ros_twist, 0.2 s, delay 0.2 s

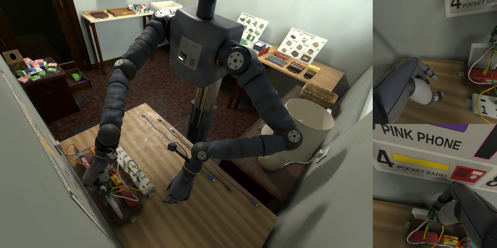R 671 162 193, -5 43 -90, 96 -22 -16, 0, tips 11 32 126, 17 49 125, 6 46 62, -10 43 56, -22 41 51. L 505 310 167, 20 -31 -93, -85 -52 -1, 16, tips 15 -26 124, 16 -69 125, 6 -44 74, -9 -40 66, -21 -39 60. Base. Camera 708 497 856, -56 -42 -72, -69 71 12

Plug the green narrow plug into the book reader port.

right_twist: {linear: {x: -0.001, y: -0.003, z: -0.018}, angular: {x: 0.00, y: 0.00, z: 0.00}}
right_gripper: {position: 0.000}
right_thumb: {thumb_x: 0.000, thumb_y: 0.000, thumb_z: 0.000}
right_index: {index_x: 0.000, index_y: 0.000, index_z: 0.000}
right_middle: {middle_x: 0.000, middle_y: 0.000, middle_z: 0.000}
right_ring: {ring_x: 0.000, ring_y: 0.000, ring_z: 0.000}
right_little: {little_x: 0.000, little_y: 0.000, little_z: 0.000}
left_twist: {linear: {x: 0.000, y: 0.000, z: 0.000}, angular: {x: 0.00, y: 0.00, z: 0.00}}
left_gripper: {position: 0.016}
left_thumb: {thumb_x: 0.000, thumb_y: 0.000, thumb_z: 0.000}
left_index: {index_x: 0.000, index_y: 0.000, index_z: 0.000}
left_middle: {middle_x: 0.000, middle_y: 0.000, middle_z: 0.000}
left_ring: {ring_x: 0.000, ring_y: 0.000, ring_z: 0.000}
left_little: {little_x: 0.000, little_y: 0.000, little_z: 0.000}
cmd_vel: {linear: {x: 0.000, y: 0.000}, angular: {z: 0.00}}
